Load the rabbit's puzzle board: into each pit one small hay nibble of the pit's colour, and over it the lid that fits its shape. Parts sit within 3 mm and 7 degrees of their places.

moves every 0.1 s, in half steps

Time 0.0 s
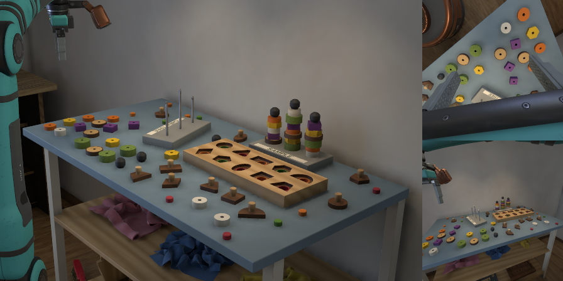C520 R386608723500600500470500595110

R498498498500500500490
R503504505
R512516516500500500490
R529534537
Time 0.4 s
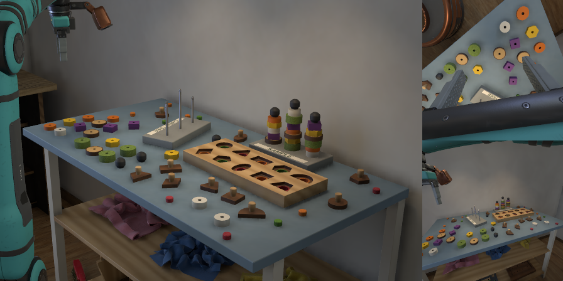C520 R387609724500600500470500595090

R544552557500500500491
R555564575
R562568583500500500491
R565570587
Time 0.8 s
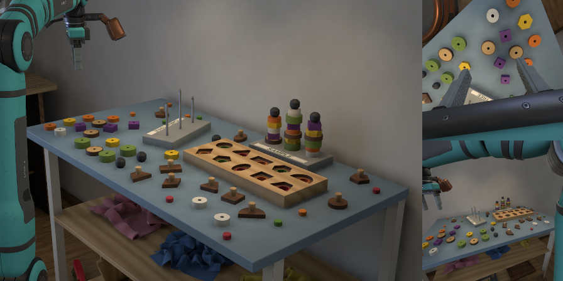C520 R396621738499600499470500595072

R567568587502500498491
R567568589
R567568587500500498491
R567568587
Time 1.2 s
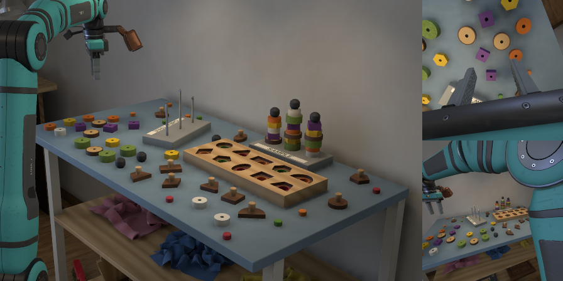C520 R408633754500600499470500595055

R567570587500500500491
R567568587
R565570587502500500490
R566574585
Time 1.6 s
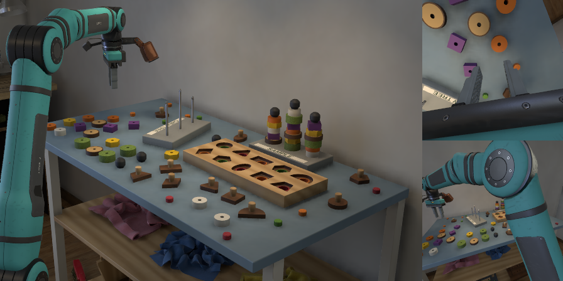C520 R420646770499600499470500595036

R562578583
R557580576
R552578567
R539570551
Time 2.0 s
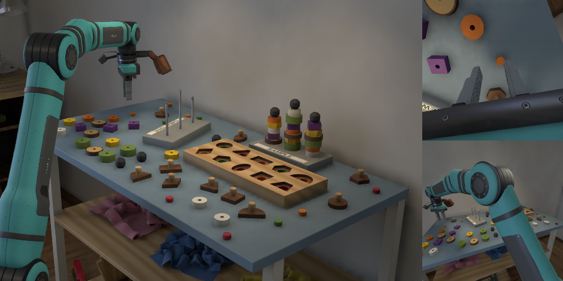C520 R430660783499600499470500595036

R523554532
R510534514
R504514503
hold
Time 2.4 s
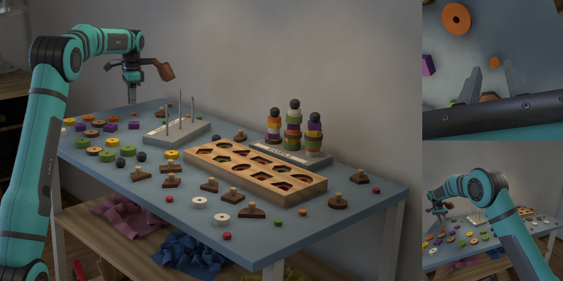C520 R432666786499600500470500595036

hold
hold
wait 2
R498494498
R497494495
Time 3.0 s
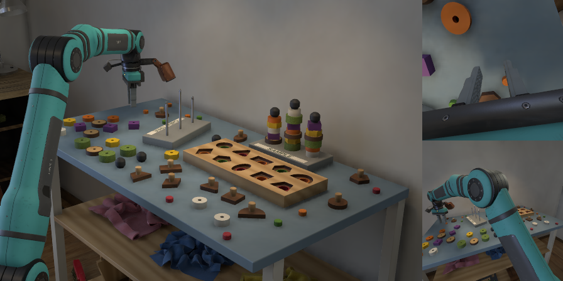C520 R432666786499600500470500595036

hold
hold
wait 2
R502490500
R507484505
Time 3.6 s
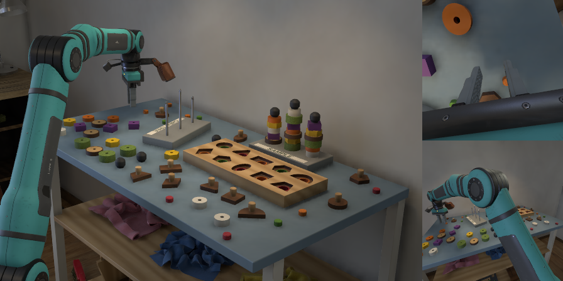C520 R432666786499600500470500595036

R526484516500500498500
R544490529
R555496537
R551498538
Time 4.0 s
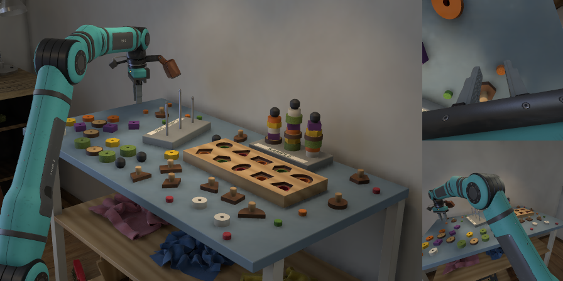C520 R438664791500600500470500595036

R536504528
R520508515
R509508505
R502502500
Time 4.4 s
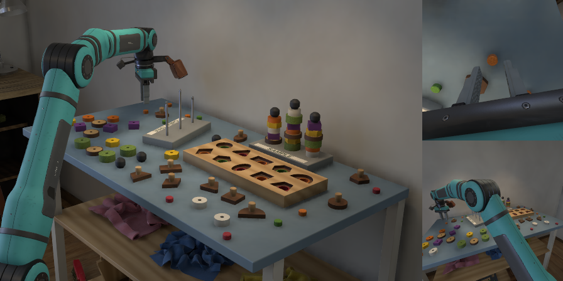C520 R443666795500600500470500595036

hold
hold
R499512496500502500500
R499526496
R499536496
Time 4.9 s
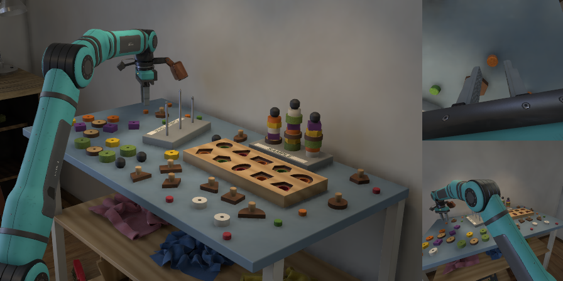C520 R443668795500600500470500596036

R500536498
R498528498
R498520498
hold
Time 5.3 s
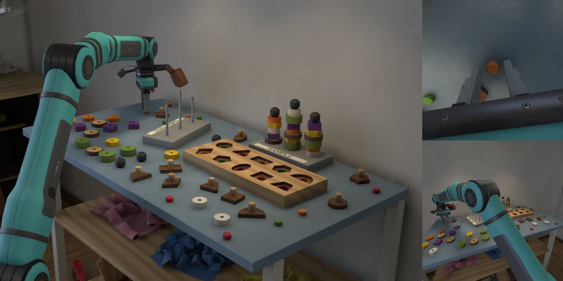C520 R443674795500600500470500596036

hold
R500498498
R500498498500500500480
hold
R498496498
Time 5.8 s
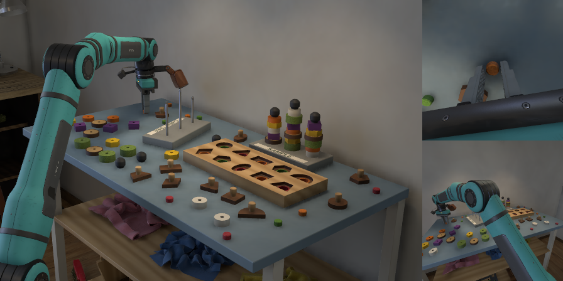C520 R443675795500600500470500596019

hold
R499486496
R499468494
R499442482
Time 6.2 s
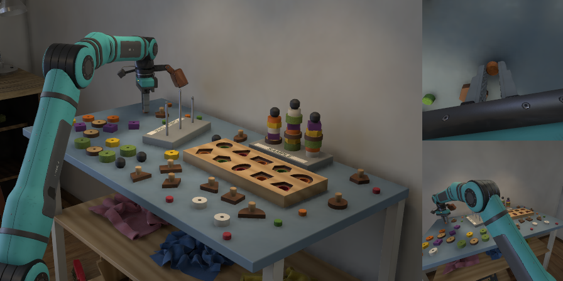C520 R443673794500600500470500596019

R500420462
R501410431
R503418405
R503432387
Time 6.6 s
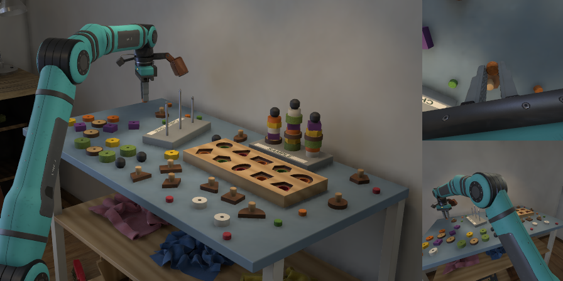C520 R444660785500600500470500596019

R505448375
R508460370
R511468366
R513476366
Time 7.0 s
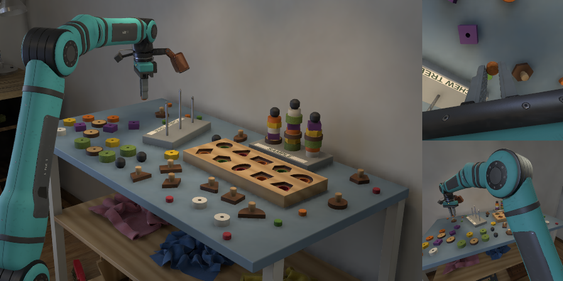C520 R446652763500600500470500596019

R515480367
R517484367
R521486366
R527488367
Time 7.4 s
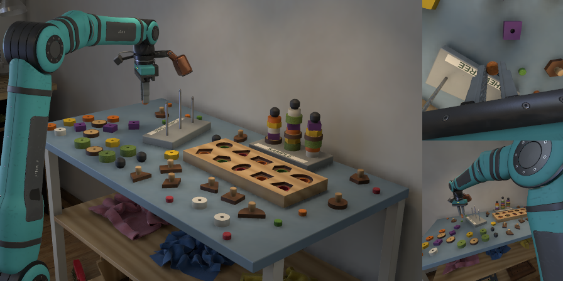C520 R449650740500600500470500596019

R533490367
R536492370
R542492371
R550494374
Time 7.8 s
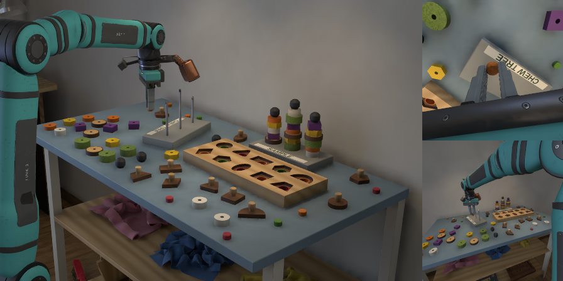C520 R456649718500600500470500596019

R558496377
R567500383
R574502388
R583506394
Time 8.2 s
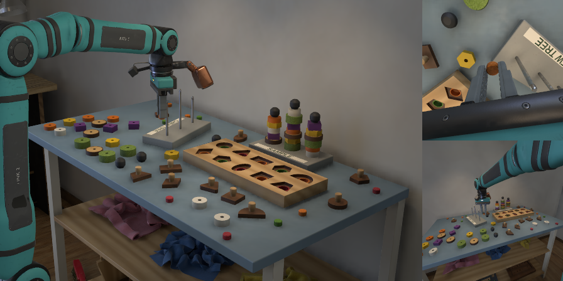C520 R467649697499600500471500596019

R592510401
R599518412
R603526421
R601538435
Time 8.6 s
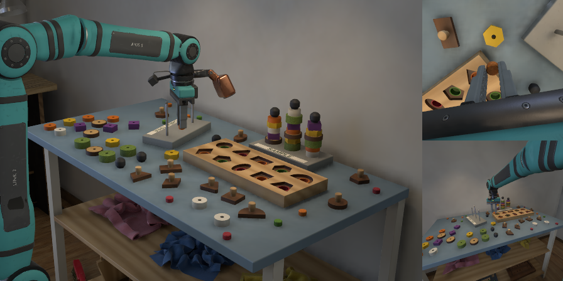C520 R484652682499600500471500596019

R593552448
R574556465
R546550479
R522536489
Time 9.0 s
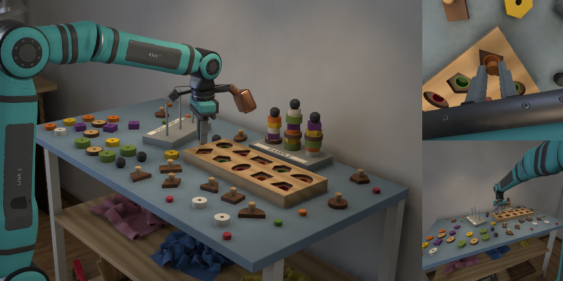C520 R498661675500600500471500596019

R507518495
hold
hold
hold
R498504500
